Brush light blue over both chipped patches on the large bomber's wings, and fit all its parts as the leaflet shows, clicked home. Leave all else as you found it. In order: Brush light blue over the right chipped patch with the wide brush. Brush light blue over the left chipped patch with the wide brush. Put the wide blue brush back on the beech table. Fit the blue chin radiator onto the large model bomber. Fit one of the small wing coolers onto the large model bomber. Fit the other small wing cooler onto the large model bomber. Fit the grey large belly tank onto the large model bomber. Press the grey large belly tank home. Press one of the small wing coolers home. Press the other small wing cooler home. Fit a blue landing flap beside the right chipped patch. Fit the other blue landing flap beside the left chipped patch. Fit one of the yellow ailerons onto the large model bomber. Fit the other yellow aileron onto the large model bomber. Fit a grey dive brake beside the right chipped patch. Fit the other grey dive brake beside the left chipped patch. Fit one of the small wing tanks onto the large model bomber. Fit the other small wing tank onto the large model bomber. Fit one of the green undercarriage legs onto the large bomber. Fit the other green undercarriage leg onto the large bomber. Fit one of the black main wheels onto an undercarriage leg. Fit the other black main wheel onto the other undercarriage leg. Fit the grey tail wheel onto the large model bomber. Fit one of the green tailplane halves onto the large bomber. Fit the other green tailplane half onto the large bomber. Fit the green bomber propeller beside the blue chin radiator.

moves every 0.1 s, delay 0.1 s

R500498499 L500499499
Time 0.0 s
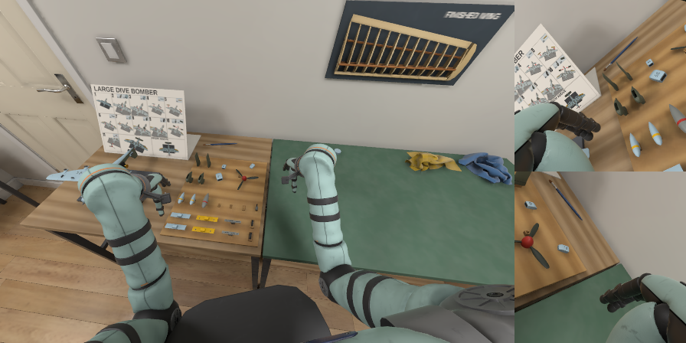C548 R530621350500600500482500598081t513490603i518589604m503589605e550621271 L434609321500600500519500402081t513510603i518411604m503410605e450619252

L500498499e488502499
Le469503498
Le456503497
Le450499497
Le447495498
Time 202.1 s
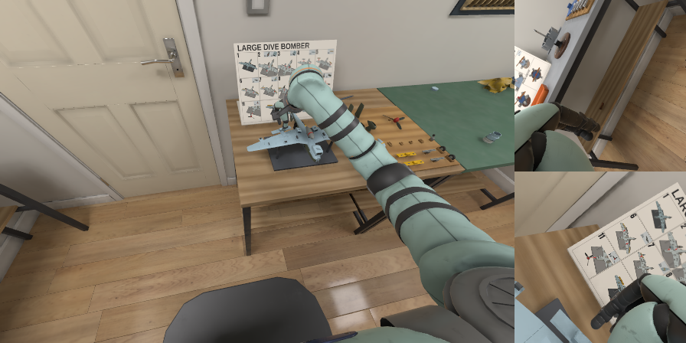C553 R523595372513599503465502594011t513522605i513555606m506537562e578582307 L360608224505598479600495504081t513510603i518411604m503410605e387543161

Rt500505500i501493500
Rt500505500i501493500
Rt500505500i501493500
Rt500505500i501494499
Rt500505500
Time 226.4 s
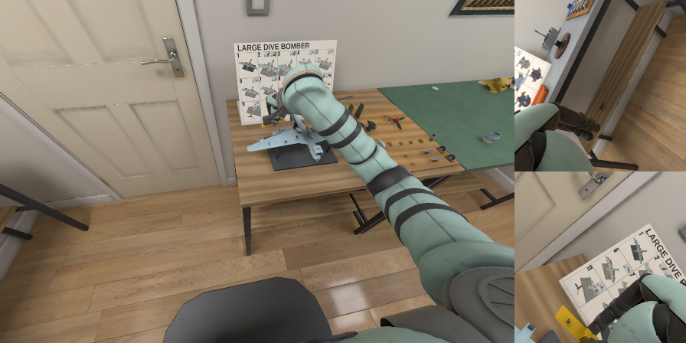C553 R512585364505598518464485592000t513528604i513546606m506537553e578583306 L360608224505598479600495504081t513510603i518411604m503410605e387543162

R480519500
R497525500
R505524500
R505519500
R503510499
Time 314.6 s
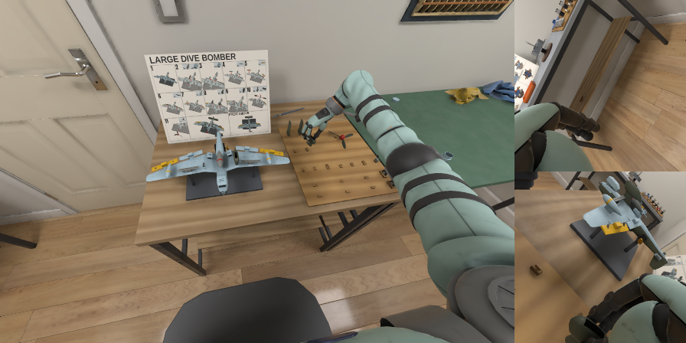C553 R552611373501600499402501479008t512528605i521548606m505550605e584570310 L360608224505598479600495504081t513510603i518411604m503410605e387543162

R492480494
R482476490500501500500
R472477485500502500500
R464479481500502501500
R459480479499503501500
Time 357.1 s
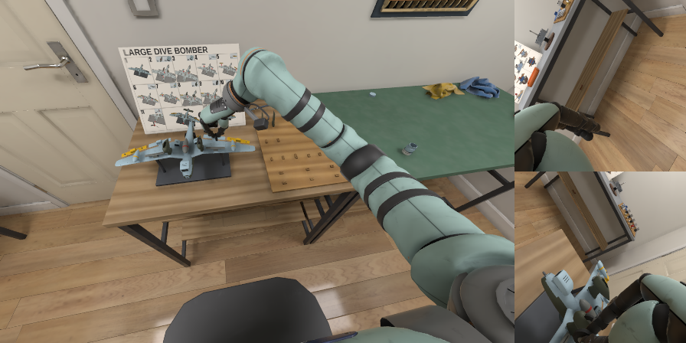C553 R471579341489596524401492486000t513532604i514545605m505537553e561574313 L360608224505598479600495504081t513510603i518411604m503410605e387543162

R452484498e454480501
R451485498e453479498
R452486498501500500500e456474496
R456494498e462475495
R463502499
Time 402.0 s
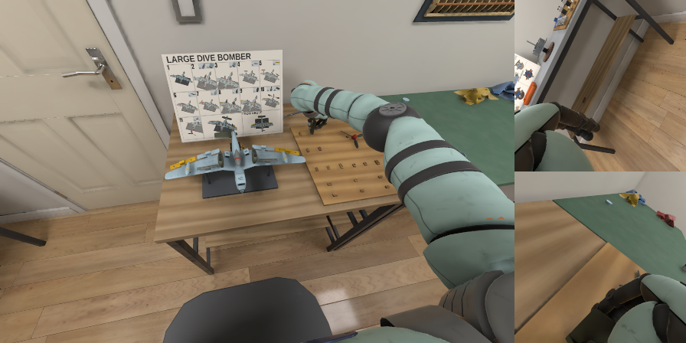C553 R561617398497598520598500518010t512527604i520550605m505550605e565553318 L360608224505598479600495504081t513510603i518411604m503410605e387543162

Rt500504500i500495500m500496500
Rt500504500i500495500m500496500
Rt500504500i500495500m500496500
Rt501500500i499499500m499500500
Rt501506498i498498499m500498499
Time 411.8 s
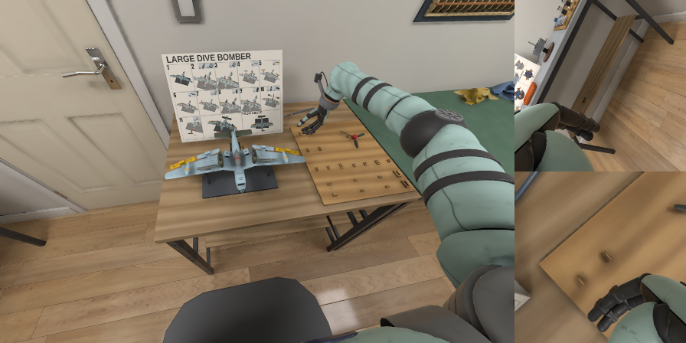C553 R548608385425566488564575516028t512519605i520559605m505560605e583553314 L360608224505598479600495504081t513510603i518411604m503410605e387543162

R541496504504496482500
R541496503505496482500
R541495503506495483500
R541495504506495483500
R542496503506496483500
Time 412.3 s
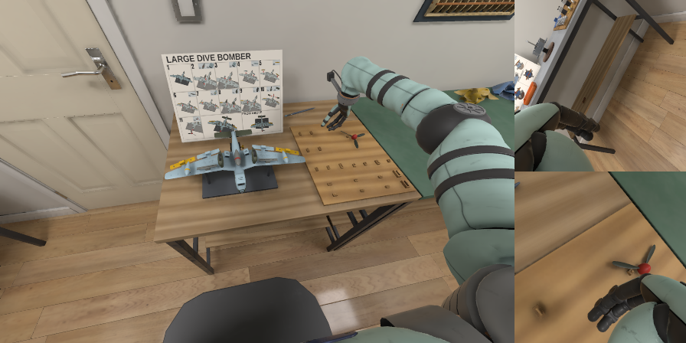C553 R571607388451587490583549527028t512519605i520559605m505560605e588549312 L360608224505598479600495504081t513510603i518411604m503410605e387543162

R541497503506496483500
R541497503506496483500e510496495
R538498503507496483500e510495495
R535501502507496484500
R529509501505497488500
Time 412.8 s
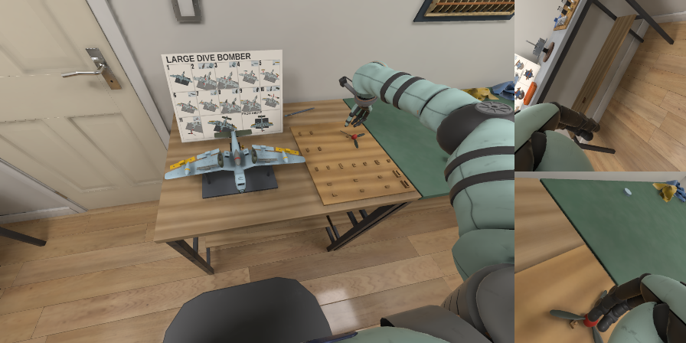C553 R594606391482598498591518538028t512519605i520559605m505560605e594547309 L360608224505598479600495504081t513510603i518411604m503410605e386543162

R521516501503498492500
R513519501502499496500
R505517500
R501510499
R500502499
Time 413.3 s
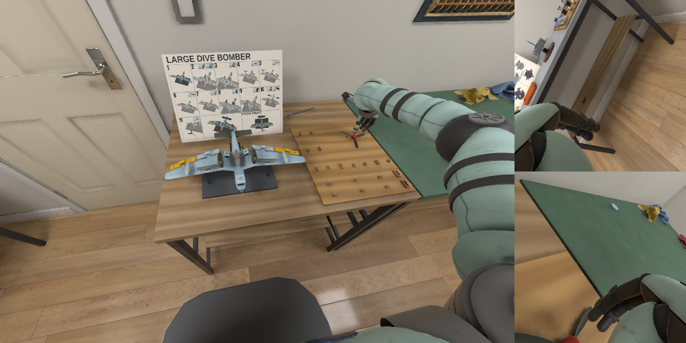C553 R605615392495600503591504542028t512519605i520559605m505560605e595551308 L360608224505598479600496504081t513510603i518411604m503410605e386543162

hold
hold
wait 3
R499498499
hold
hold
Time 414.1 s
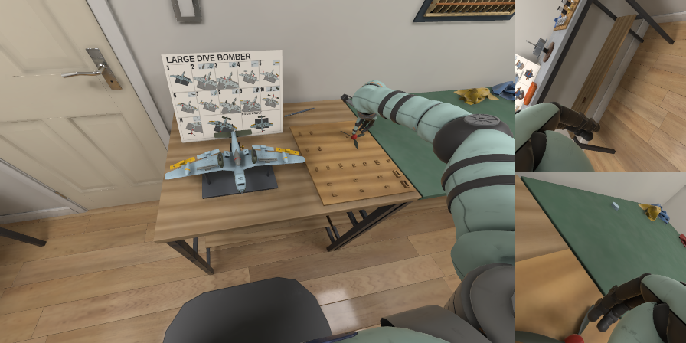C553 R605616392495600503591503542028t512519605i520559605m505560605e595552308 L360608224505598479600496504081t513510603i518411604m503410605e386543162

hold
R501505498
R501511498
R500512499
R500510499501499500500
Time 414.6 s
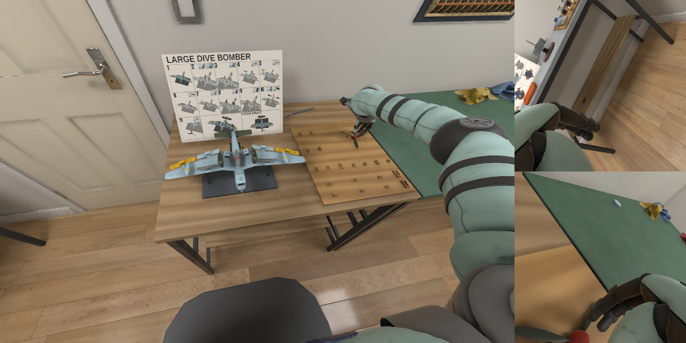C553 R605619392495600503591504542028t512519605i520559605m505560605e594553308 L360608224505598479600495504081t513510603i518411604m503410605e386543162

R500507499
R500506499
R500503499
hold
R500500499
Rt500508500i500496500m500495500
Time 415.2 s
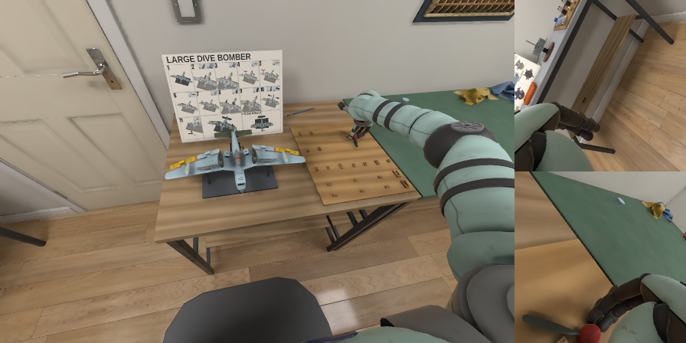C553 R604623392495600504590503543027t512519605i520559605m505560605e594556309 L360608224505598479600495504081t513510603i518411604m503410605e387543162

hold
Ri500495500m501495500
Rt500506500i500495500m501495500
Rt500501499i500495500m500495500
Ri499495500m500494500
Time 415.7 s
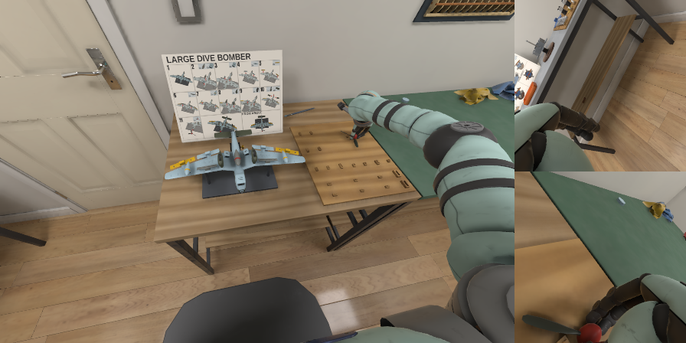C553 R604623392495600504590503543016t512526605i521555605m506554606e594556309 L360608224505598479600495504081t513510603i518411604m503410605e386543162

R501498499t501505498i499499499m500499499
R500496499t501511497i499498499m500498498
R500493499t502516496i499496499m500497498
R500490499t501516496i499494498m500495498
R501487499t501513497i499492498m500494498
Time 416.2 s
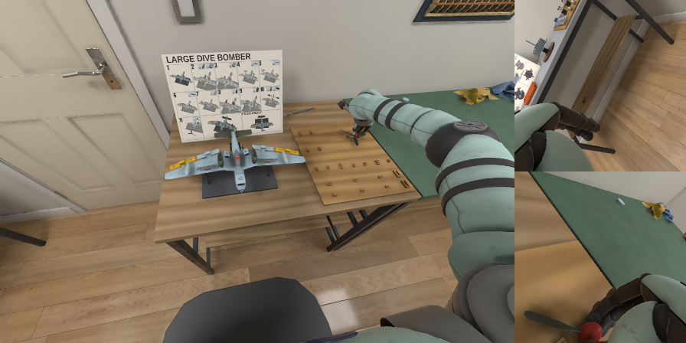C553 R604622392495600504590503543013t513528604i520555606m505553605e594555308 L360608224505598479600496504081t513510603i518411604m503410605e386543162

R501485499
R500487499t501512496
hold
hold
hold
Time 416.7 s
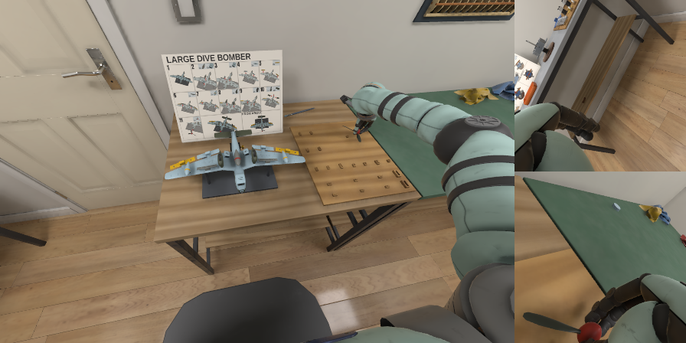C553 R604617392495600504590503543013t512528605i521554606m506553605e595552308 L360608224505598479600495504081t513510603i518411604m503410605e386543162

B498496500
B494487500
R503499498500500500500 B488474499
B482462499
B477453499
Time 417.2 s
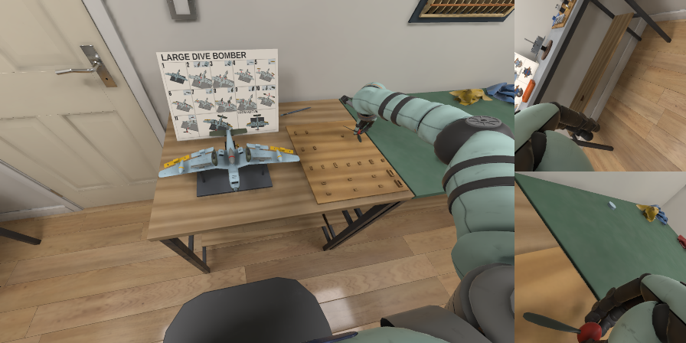C553 R606616391496600504590502543013t512528605i521554606m506553605e596552308 L361609224506598479600495504081t513510603i518411604m503410605e387543161

B475449499
B476450499
B479456499
B483465499
B489476500
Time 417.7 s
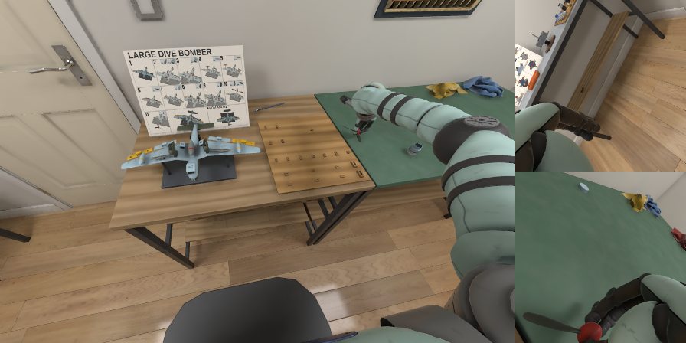C553 R604617392494600504590503543013t512528605i521554606m506553605e591553309 L359607224505598479600496504081t513510603i518411604m503410605e383543163

hold
hold
hold
hold
hold
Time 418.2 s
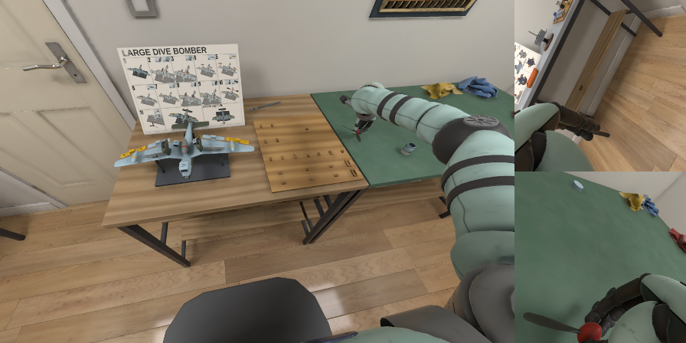C553 R605617392495600504590503543013t512528605i521554606m506553605e596552308 L360608224505598479600495504081t513510603i518411604m503410605e387543162

hold
hold
hold
hold
hold
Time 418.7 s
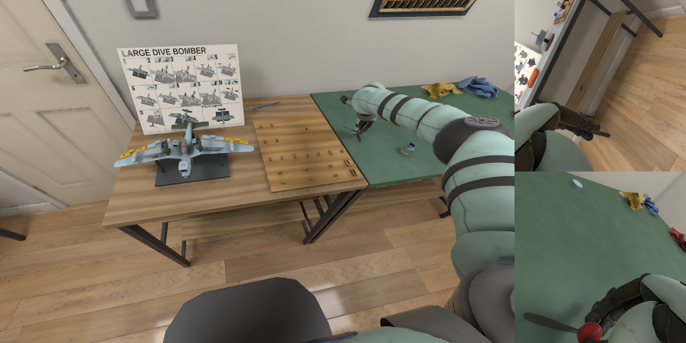C553 R604617392495600504590503543013t512528605i521554606m506553605e595552308 L360608224505598479600496504081t513510603i518411604m503410605e386543162

R496498495499497500500
R491498490497493500500
R486497486495489500500
R482497484494486500500
R479497482493484500500
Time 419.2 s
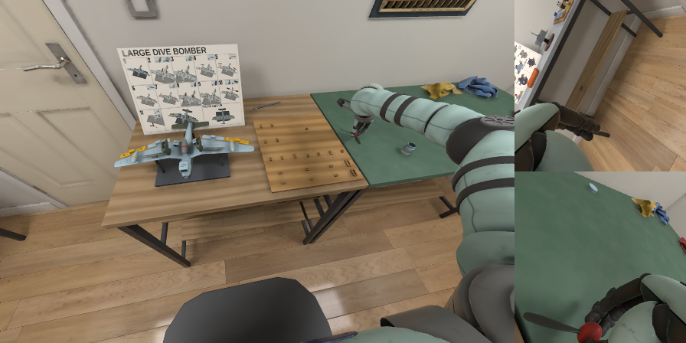C553 R599616387495600498584505554013t512528605i521554606m506553605e599551306 L360608224505598479600496504081t513510603i518411604m503410605e386543162

R477497480492483499500
R477497480492483498500
R477497481492483498500
R476497480492483498500
R476497480493483498500
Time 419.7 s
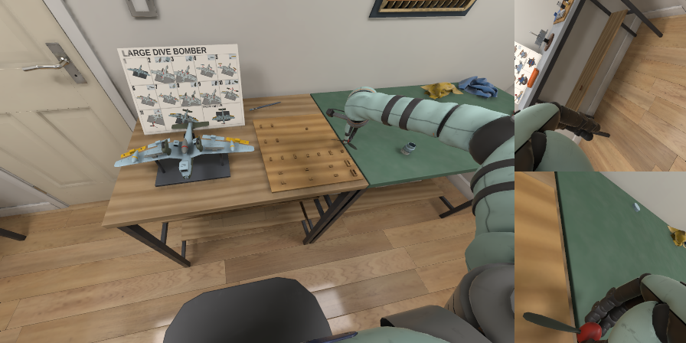C553 R587616377502599483564511576013t512528605i521554606m506553605e604547302 L360608224505598479600496504081t513510603i518411604m503410605e386543162

R477497480493483497500
R477497480493483496500
R477497480493483496500
R476497480493484496500
R476497480494484495500
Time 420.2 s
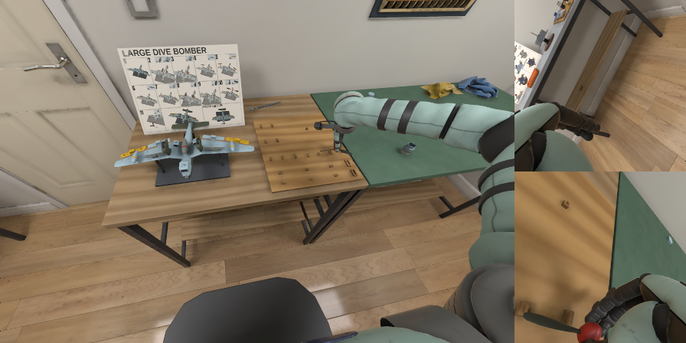C553 R575615366516595474538518591013t512528605i521554606m506553605e605545301 L360608224505598479600496504081t513510603i518411604m503410605e386543162

R477497479495483495500e495495504
R477498479495483495500
R476497480495483494500
R476497480495484494500
R477497479496484494500
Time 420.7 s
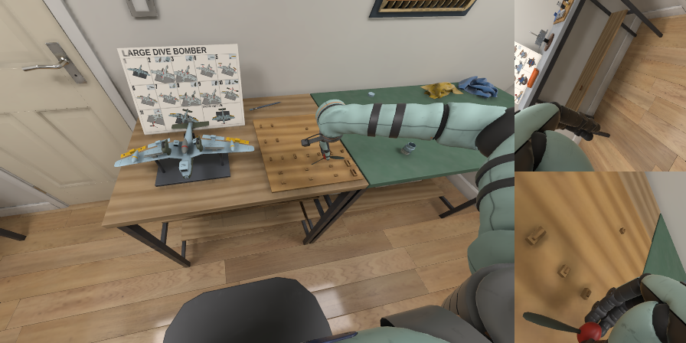C553 R562614355535590474509524597012t512528605i521554606m506553605e603543303 L360608224505598479600496504081t513510603i518411604m503410605e386543162

R477498479496483494500
R476498480496483493500
R476498481497484493500t502512496i498492497
R475498481498484493500
R475498481499484493500
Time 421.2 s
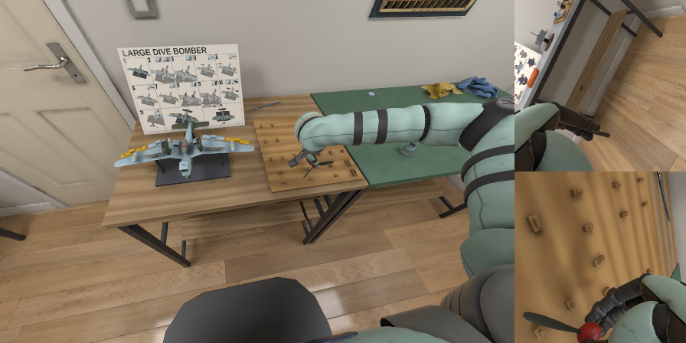C553 R549613344554583483482531594012t512528605i521554605m506552605e598543307 L360608224505598479600495504081t513510603i518411604m503410605e387543162

R475497482499483493500
R476497482499483493500
R476498483500484493500
R475498484500484492500
R475498484500483492500
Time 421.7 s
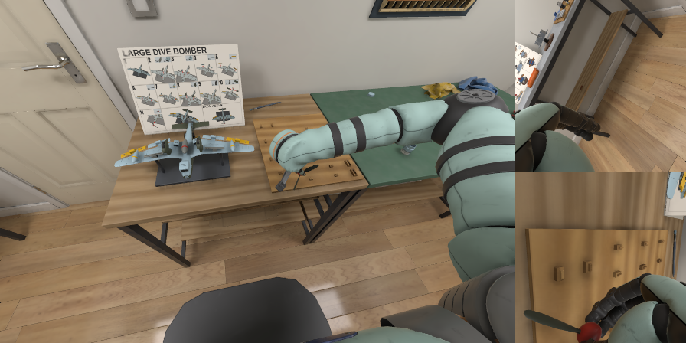C553 R536612336567574502459535584013t512528605i520554605m506552605e587544313 L360608224505598479600495504081t513510603i518411604m503410605e387543162

R474498484501483493500
R474498484502484494500
R475497485502484494500
R475497486502483493500
R474498486503483493500
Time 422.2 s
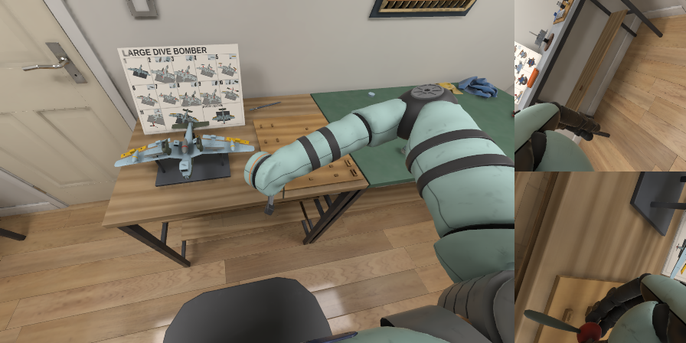C553 R521611328572564527439540568012t512528605i520554605m506552605e572544317 L360608224505598479600495504081t513510603i518411604m503410605e387543162

R474498487504483494500
R474498487504483495500
R474498488504483495500
R474498489505484495500
R474498489505483495500
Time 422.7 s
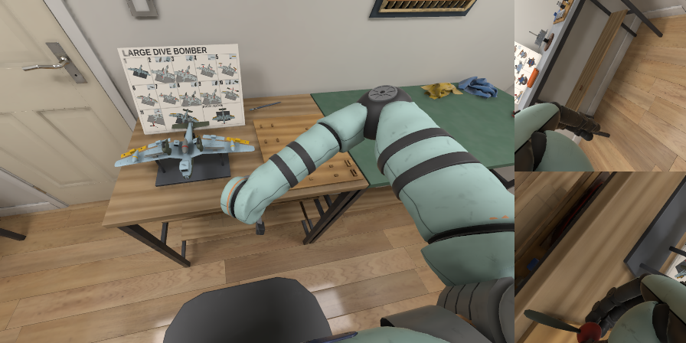C553 R506610323566552554425544549012t512528605i520554605m506552605e556546319 L360608224505598479600495504081t513510603i518411604m503410605e387543162

R474498489505483495500
R474497490506483496500
R474497491507483496500
R474498491507483496500
R474498491506483497500
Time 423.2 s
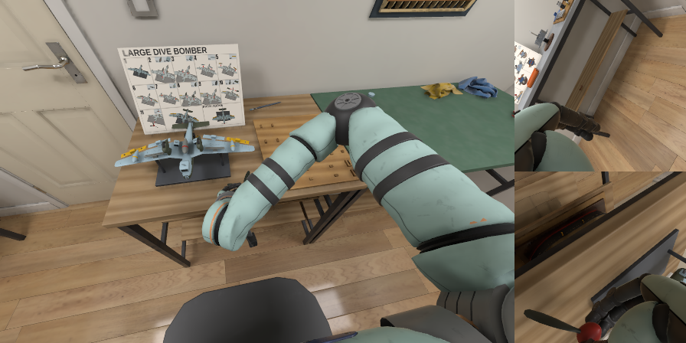C553 R490609318549539578417547529012t513528605i520554605m506552605e543548317 L360608224505598479600495504081t513510603i518411604m503410605e387543162

R474497491506483498500
R474497491507483498500
R474498492507483498500
R474498492507483499500
R474498492507483499500
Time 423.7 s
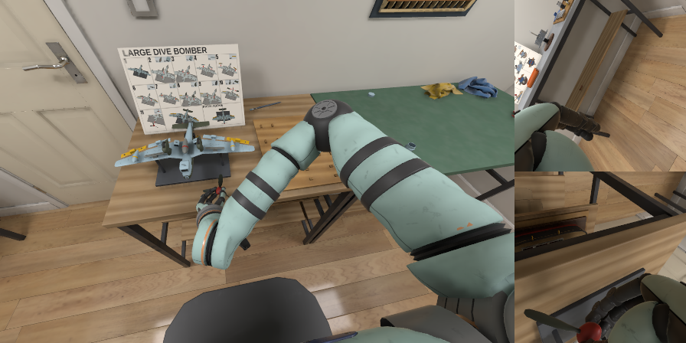C553 R474608315523526594413549508012t513528605i520554605m506552605e534550315 L360608224505598479600495504081t513510603i518411604m503410605e387543162

R475498492508483500500
R475498492508482500500
R478498495507483500500e488488495
R481498499506484501500e491486496
R484498504504488501500
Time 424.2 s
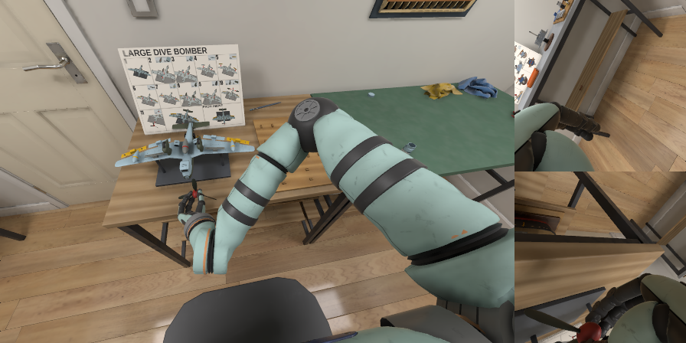C553 R459608312492512599414550487012t513528605i520554605m506552605e526548312 L360608224505598479600495504081t513510603i518411604m503410605e387543162

R486498509502493501500
R490498514501497501500
R494498516
R498498510t500509498i499494499m500497499
hold
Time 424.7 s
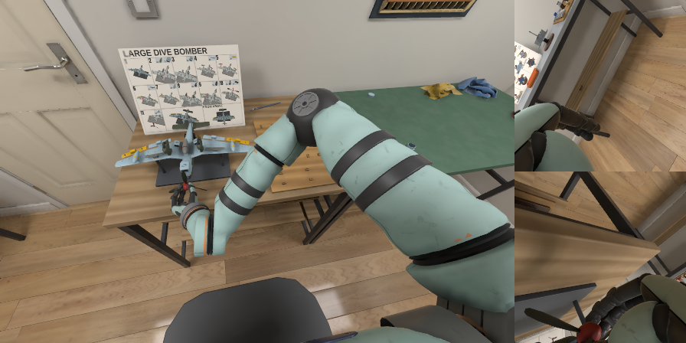C553 R453608318483508598415550481012t513528605i520554605m506552605e525544311 L360608225505598479600495504081t513510603i518411604m503410605e387543162

hold
Ri499494498
hold
hold
hold
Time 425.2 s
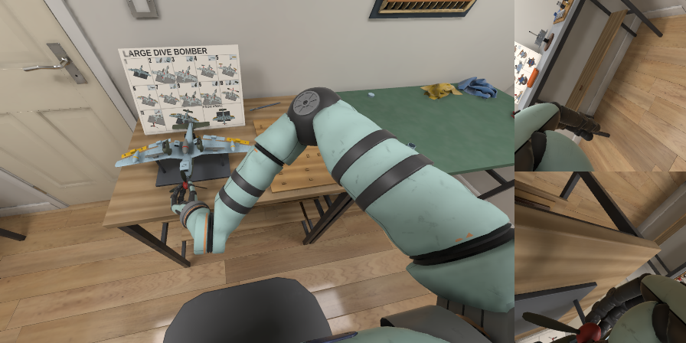C553 R453608318483508598415550481013t512527605i521554605m506552605e525543312 L360608224505598479600495504081t513510603i518411604m503410605e387543162

hold
hold
R502498501503499500500
R502498503505499500500
R501498504504499500500
R501498503
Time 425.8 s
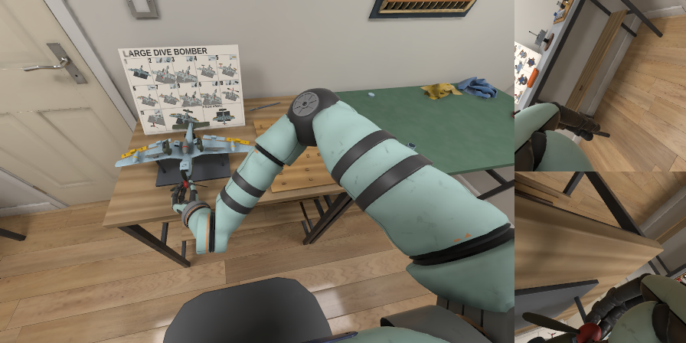C553 R453607319482504598416550482013t512527605i521553605m506552605e525544312 L360608224505598479600495504081t513510603i518411604m503410605e387543162

R501498502t502509497
R500498502
R500498503
R501499502e497497499
R501499502
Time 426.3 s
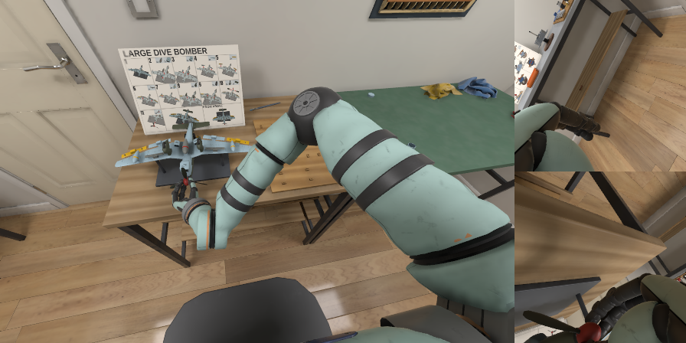C553 R452607321481503598416551482013t512528605i521554605m506552605e525543312 L360608224505598479600495504081t513510603i518411604m503410605e387543162

R501498502
R501498503
R501499503
R500499503
R500499503t502510497i498493498
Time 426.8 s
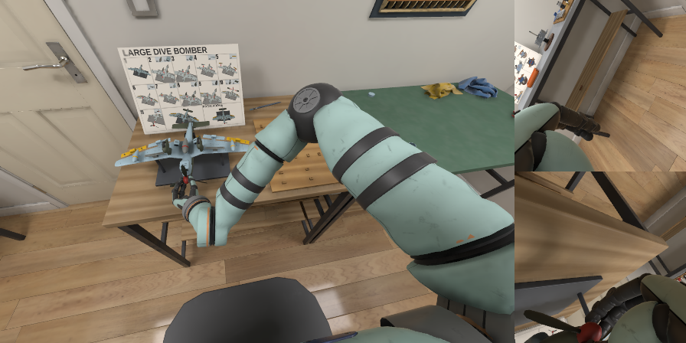C553 R452607322481503598416551482013t512528605i521554605m506552605e525542312 L360608224505598479600495504081t513510603i518411604m503410605e387543162

R501498503t502512497m499496498
Rt502513496i498492498
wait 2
R501498501
R501498499t502509497i499494498m500497499
Rt501503499i500498499m500499499
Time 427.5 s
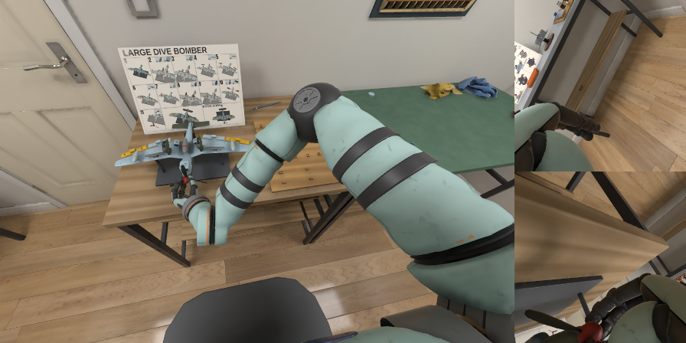C553 R452607322481504598416551482012t512528605i520554605m505552605e525542312 L360608225505598479600495504081t513510603i518411604m503410605e387543162

Rt500499500i500501500m500501500
Rt500499500
Rt500498500i500502500m500502500
Rt500498500i500503500m500502500
Rt500493500i499506500m500506500
Ri499507500m500507500
Rt501495500i499507500m501505501
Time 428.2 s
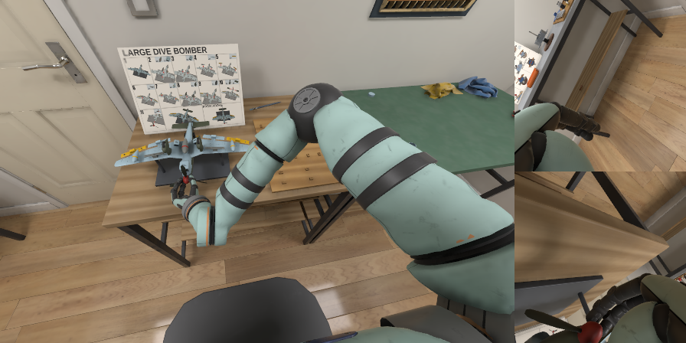C553 R452607322481504598416551482019t512524605i521557605m505555605e525542311 L360608224505598479600495504081t513510603i518411604m503410605e387543162

Ri499506500
Ri499506500
R501499496
R502499491
R503499485i499504501
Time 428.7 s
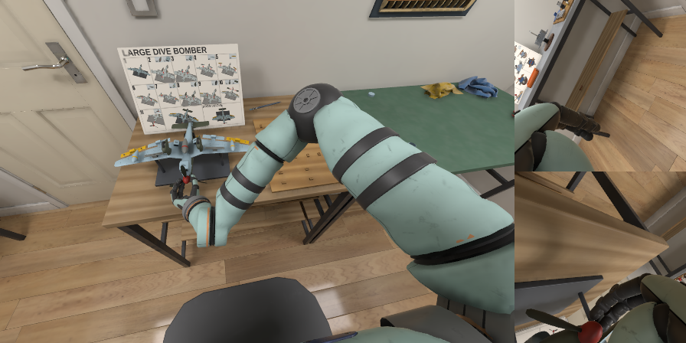C553 R452607322481503598416551482029t513519605i520562605m505559605e525542311 L360608224505598479600495504081t513510603i518411604m503410605e387543162

R503499482i500501501
R503499487i501497501e513527505
R502499494i501494500e529548508
Re534557504
Re532559497
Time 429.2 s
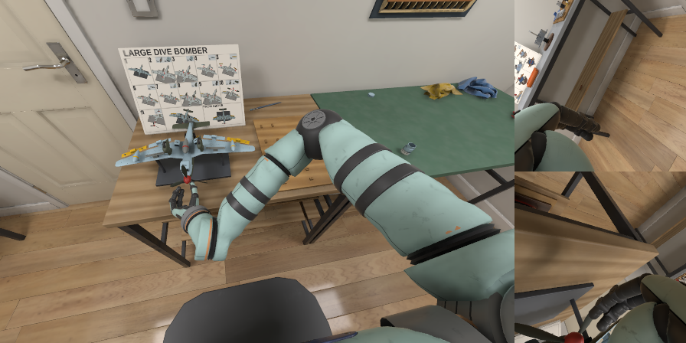C553 R453607316482504598416551482029t513519605i520562606m506560606e531554314 L360608225505598479600495504081t513510603i518411604m503410605e387543162

R501498500e529559490
Re525558483
Re521557476
Re517555470
Re513552464
